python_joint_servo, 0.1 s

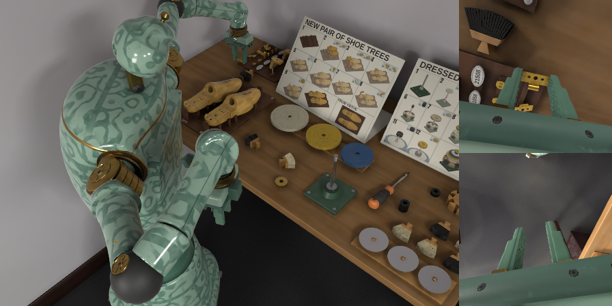R joints 127 64 -88 134 -106 126 -139, 326 -247 1118, -1 -1 -100, 21 98 -1, 30. L joints 69 105 -88 75 127 -79 49, 241 722 893, 0 0 -100, -86 51 0, 37. Torso joints 303. Base. Camera 481 -900 1982, -14 69 -71, 99 13 -6
right.servo_j([2.213, 1.111, -1.536, 2.334, -1.851, 2.196, -2.426])
right.gripper.move(0.030)
left.servo_j([1.211, 1.828, -1.530, 1.302, 2.220, -1.385, 0.859])
left.gripper.move(0.037)
torso.move(0.303)
base.move(0.000, 0.000, 0.000)

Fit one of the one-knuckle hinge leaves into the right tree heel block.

right.servo_j([2.212, 1.112, -1.536, 2.335, -1.851, 2.195, -2.426])
left.servo_j([1.211, 1.829, -1.530, 1.303, 2.218, -1.382, 0.859])
left.gripper.move(0.027)
base.move(-0.026, -0.026, 0.000)
